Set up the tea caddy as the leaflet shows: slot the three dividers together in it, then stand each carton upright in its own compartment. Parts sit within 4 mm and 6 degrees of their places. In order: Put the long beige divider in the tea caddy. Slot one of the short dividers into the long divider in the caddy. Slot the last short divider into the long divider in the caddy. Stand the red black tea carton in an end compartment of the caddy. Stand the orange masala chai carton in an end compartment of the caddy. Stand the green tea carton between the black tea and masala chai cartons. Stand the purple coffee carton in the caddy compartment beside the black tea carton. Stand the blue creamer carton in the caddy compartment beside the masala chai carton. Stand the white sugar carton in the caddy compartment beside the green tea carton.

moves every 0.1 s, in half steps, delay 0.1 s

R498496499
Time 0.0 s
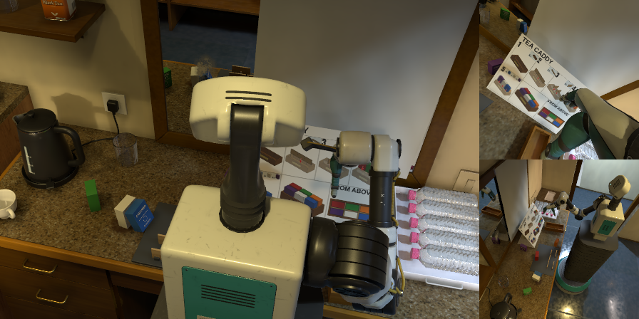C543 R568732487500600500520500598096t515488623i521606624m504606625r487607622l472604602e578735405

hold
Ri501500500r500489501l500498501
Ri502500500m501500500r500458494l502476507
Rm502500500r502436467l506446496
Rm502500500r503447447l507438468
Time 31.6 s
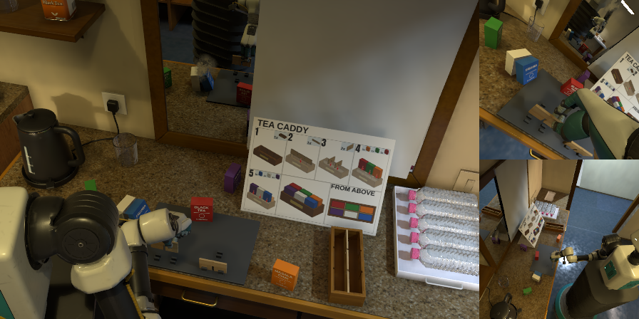C543 R461777471500600500518500598000t515539624i523554626m507553625r490540560l479540554e466742371

R554454575503466499500
R562478581502464501500
R561490583502464501500r500501498l500501498
R552494571503470499500
R540496555503476499500
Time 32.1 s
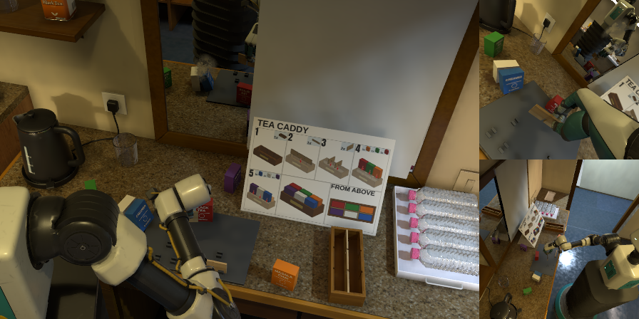C543 R475769490500600502489498599000t515539624i523554626m507553625r490541557l478541552e494728388

R524496534503484499500r499502499
hold
R501498503502498501500
R498498499502500501500
hold
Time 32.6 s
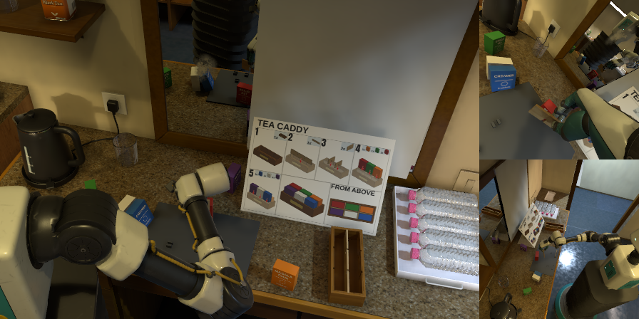C543 R480769496499600503479497598000t515539624i523554626m507553625r490543555l478542551e496725392

hold
hold
B500497498
B500491494
B500483489
B499476484
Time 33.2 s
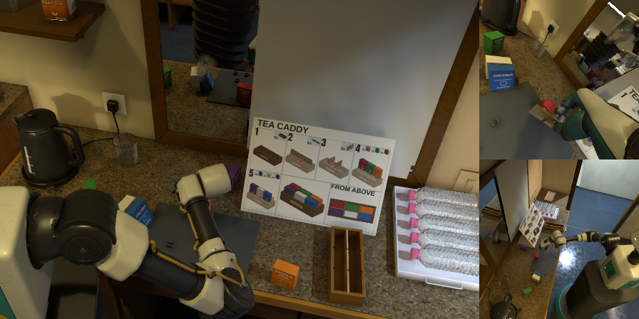C543 R483768496500600503481497598000t515539624i523554626m507553625r490543555l478542551e500725390

B499470480
B499465477
B499460474
R496496500 B498456471
B498453468
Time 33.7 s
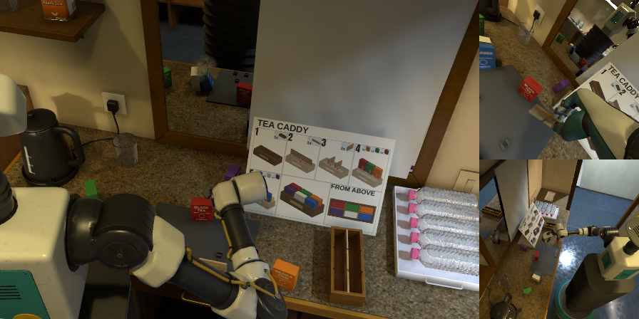C543 R511769489500600503489497599000t515539624i523554626m507553625r490543555l478542551e520725382

B498451467
B498450467
B498449466
B498452468
B498453469
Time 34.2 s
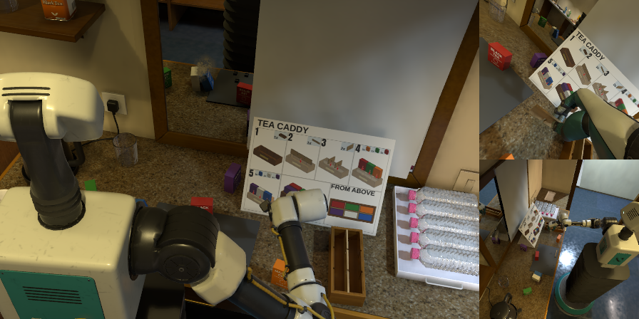C543 R550769476500600503501497600000t515539624i523554626m507553625r490543555l478542551e545725368

B498456471
B499459473
B499465476
B499470480
B499476484
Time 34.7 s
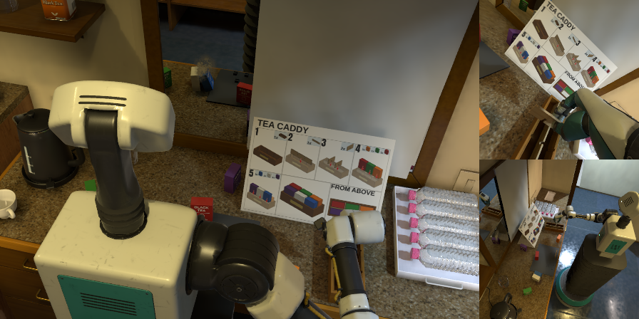C543 R580769461500600503511497599000t515539624i523554626m507553625r490543555l478542551e564725356

B500482488
B500490493
hold
hold
hold
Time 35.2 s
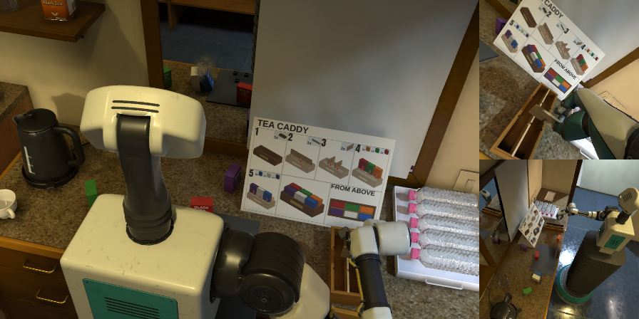C543 R588769456500600503514497599000t515539624i523554626m507553625r490543555l478542551e568726352

hold
hold
hold
hold
hold
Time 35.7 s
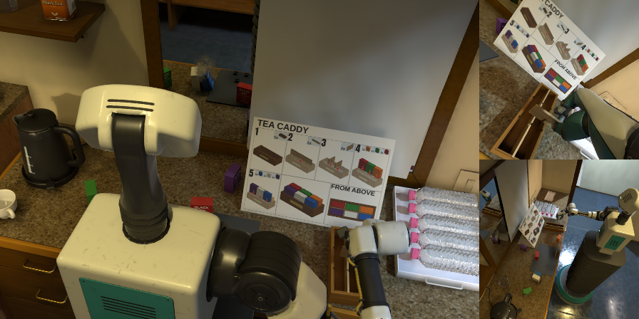C543 R588769456500600503514497599000t515539624i523554626m507553625r490543555l478542551e568725352

hold
R489512503499498497500
R484528504500496496500
R484542504
R490544501502498497500
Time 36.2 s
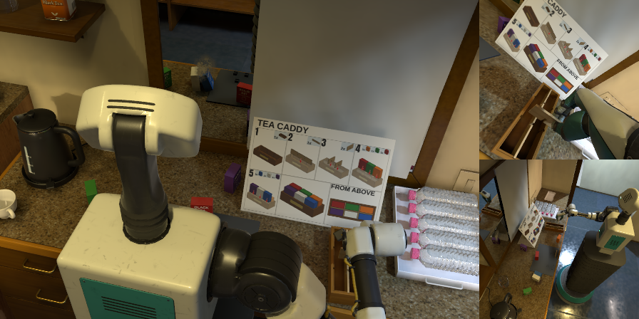C543 R587772457502600503512496599000t515539624i523554626m507553625r490543555l478542551e563730354

R496540500
R497532498
R497516501
hold
hold
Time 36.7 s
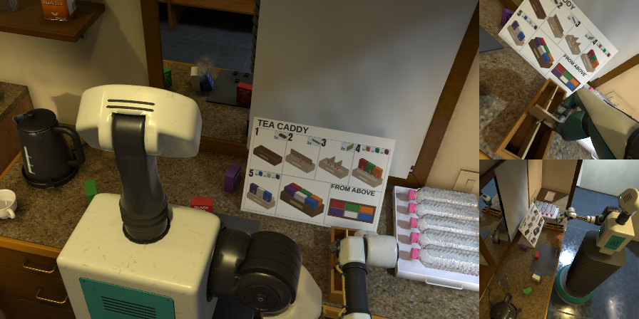C543 R586781457503600504511495599000t515539624i523554626m507553625r490543555l478542551e558733354

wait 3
R500498500
hold
hold
R498496499
hold
hold
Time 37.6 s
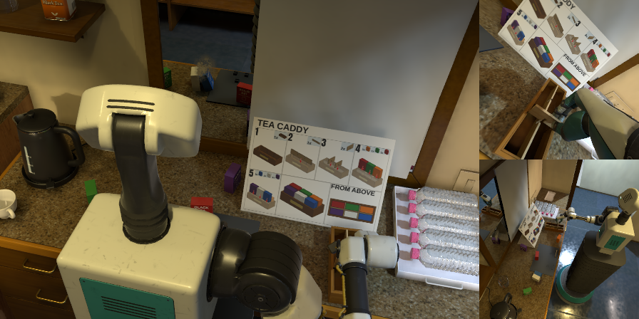C543 R586781456503600504511495599000t515539624i523554626m507553625r490543555l478542551e559733354

R497500501
R497504501
R497506501
R497506501t503518494m498491496
R497506501
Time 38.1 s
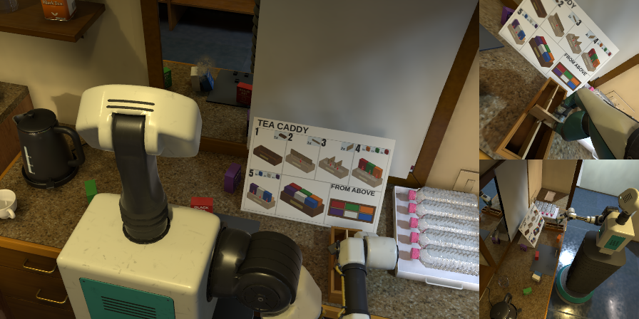C543 R586782456503600504511496599000t515539624i523554626m507553625r490543555l478542551e558734354

R499506502
hold
R497500501
hold
hold
hold
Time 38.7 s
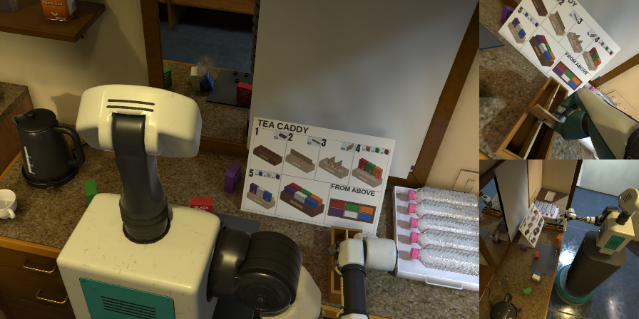C543 R586783457503600504511495599000t515539625i523554626m505553625r490543555l478542551e557734355

R498492499
R498486499
R497482501
R497484501
R499488502
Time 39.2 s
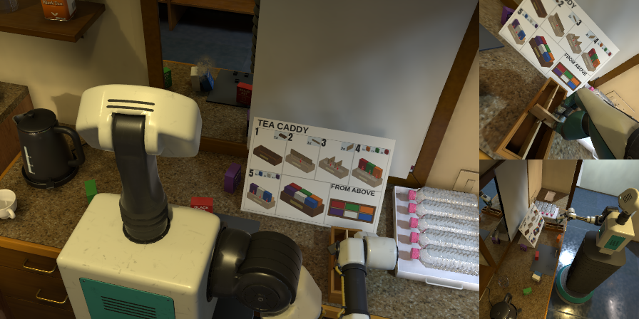C543 R586781456503600504511495599000t515539625i523554626m505553625r490543555l478542551e558733354

hold
hold
hold
R497498501498496499500
R497498501497494498500
R499498502
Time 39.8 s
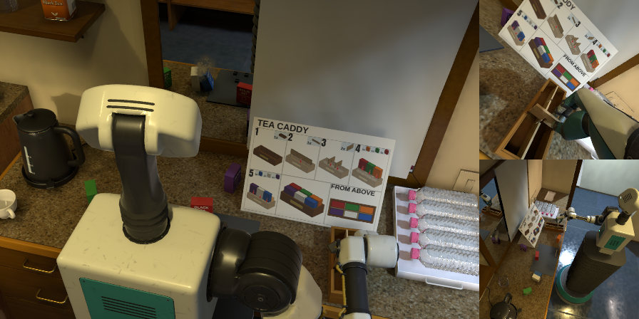C543 R586781457503600504510496599000t515539625i523554626m505553625r490543555l478542551e559733355

hold
hold
hold
R497500501500498500500
R497504501502498501500t502517493i499490496m500492496
R498508499
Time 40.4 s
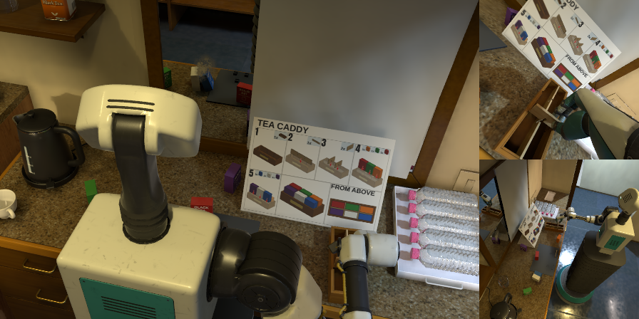C543 R586781457503600503508496600000t515539625i524554626m505553625r490543555l478542551e559733355

R498508499
R498508499
R497506501i497492497
hold
hold
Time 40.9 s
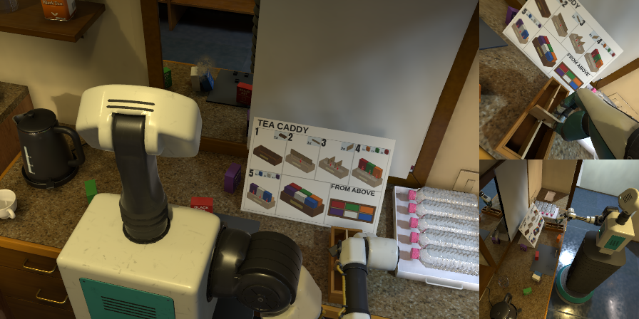C543 R586783457503600504508496600000t515538624i524553626m506553625r490543555l478542551e558734355

hold
R497492501
R497486501
R497482501
R497482501
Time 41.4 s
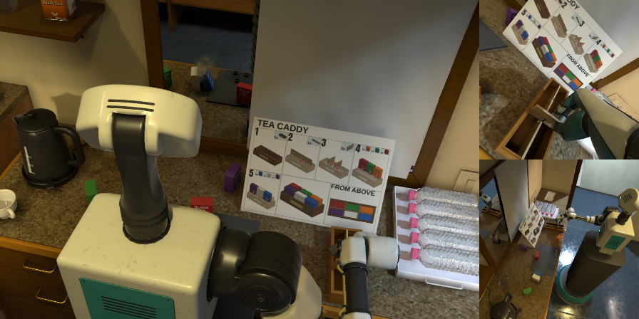C543 R586782457503600504508496600000t515539624i524553626m506553625r490543555l478542551e559733355

hold
hold
hold
R497496501501504498500
R497496501504506498500
R496498500504506498500
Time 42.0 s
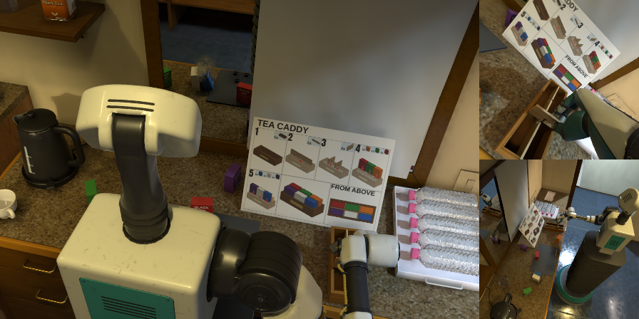C543 R586780457504600504509496599000t515539624i524553626m506553625r490543555l478542551e558733354

R498498499
hold
hold
Ri498490496
hold
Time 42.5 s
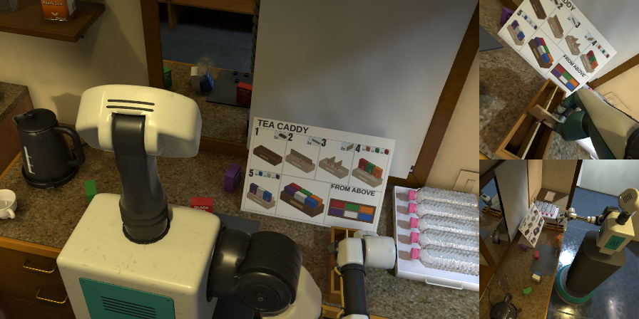C543 R586781456505600505511494599000t515539624i524553626m506553625r490543555l478542551e558733354

R497500501
R499502502
R500504500
R500504500498500499500
hold
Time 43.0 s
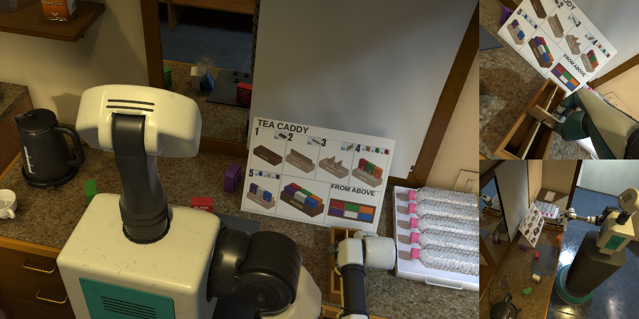C543 R586782456505600505511495599000t515538624i525553626m506553625r490543555l478542551e557734354

hold
R499500502
R499504502
R497506501
R498506499
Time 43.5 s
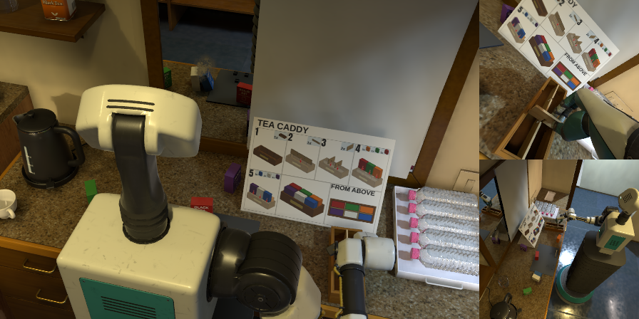C543 R586783457505600505511495599000t515538624i525553626m506553625r490543555l478542551e557735355

hold
hold
hold
R497492501
R497486501
R499482502
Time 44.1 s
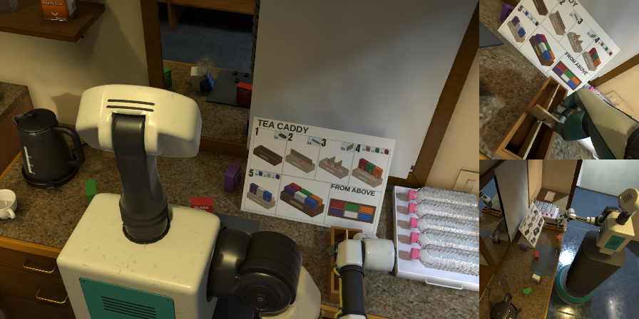C543 R586783457505600505511495599000t515538624i525553626m506553625r490543555l478542551e557734354

R499482502
hold
hold
hold
R497496501501502498500
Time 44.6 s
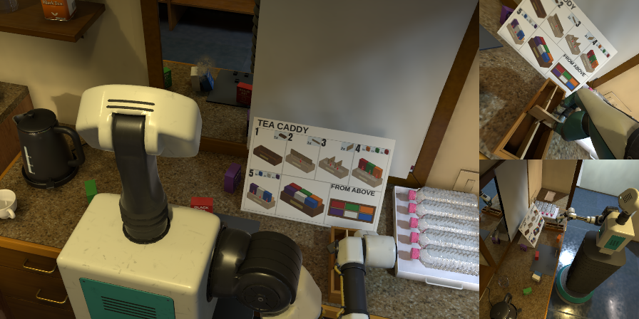C543 R586781457505600505511495599000t515538624i525553626m506553625r490543555l478542551e558734354

R497496501501504498500
R497496501501504498500
hold
R497498501
R497498501i496490496m500491495
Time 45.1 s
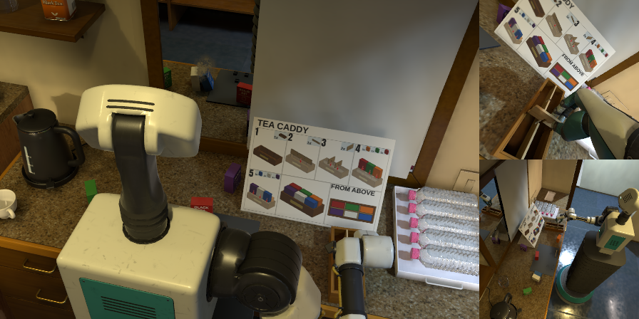C543 R586780457506600505514494599000t515538624i525553626m506553625r490543555l478542551e557734354

hold
R497498501
R497502501498500499500
R499504502
R499504502
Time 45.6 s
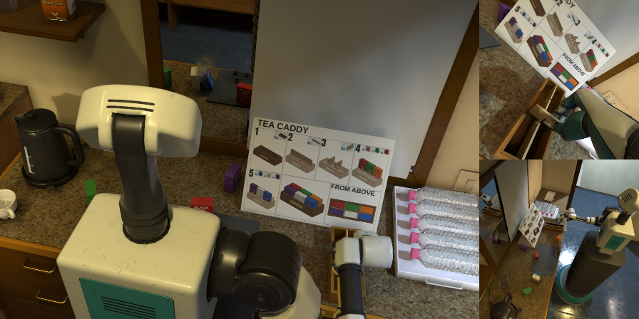C543 R586781457507600504513495599000t515538624i523553626m507553625r490543555l478542551e556735355

R497504501
R498506499
R498506499
R497506501
hold
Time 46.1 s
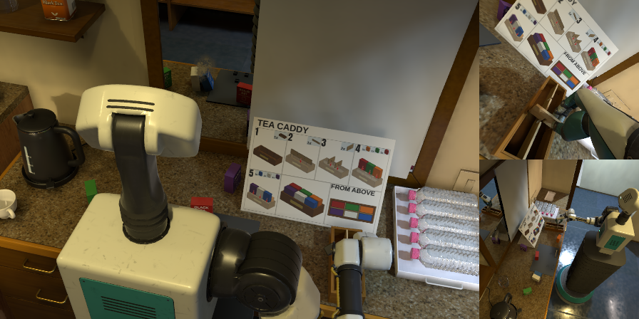C543 R586783457507600504514495599000t515538624i523553626m507553625r490543555l478542551e555735355

R497502501
hold
hold
R497492501
R497484501
R497486501
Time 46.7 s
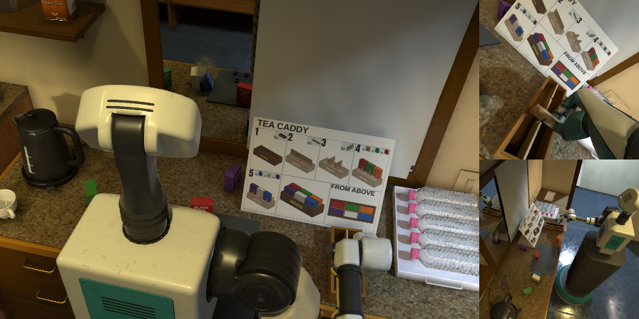C543 R586782457506600504514495599000t515538624i523553626m507553625r490543555l478542551e556735355

hold
R498496499
hold
hold
R497494501500496504500
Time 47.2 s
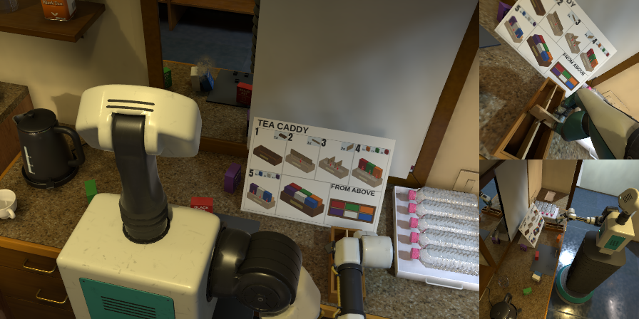C543 R586781457506600504513495599000t515538624i523553626m507553625r490543555l478542551e556735355

R497492501499492506500
R500492500
R498496499499498502500
hold
R497496501
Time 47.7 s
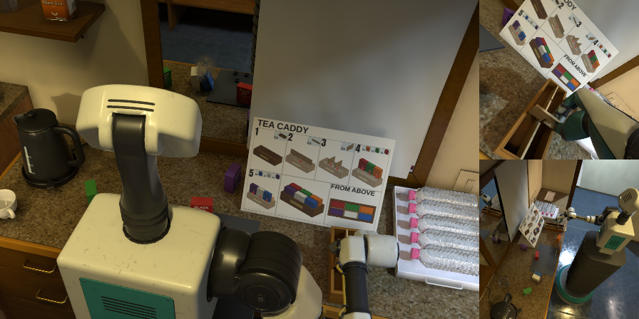C543 R586781457503600504510496599000t515538624i523553626m507553625r490543555l478542551e559733354

hold
R499498502
R499504502
R499508502
R497508501
R497506501
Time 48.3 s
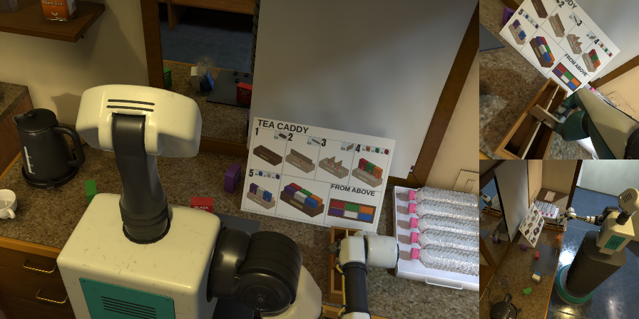C543 R586782457503600504510496599000t515538624i523553626m507553625r490543555l478542551e558734355

R497506501
R499504502
hold
hold
hold
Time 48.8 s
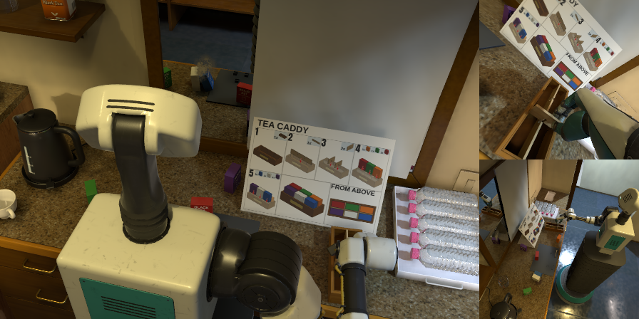C543 R586783457503600504510496599000t515538624i523553626m507553625r490543555l478542551e557734355

R498500499
R498504499
R498508499502500501500
R498508499
R498508499
R497508501
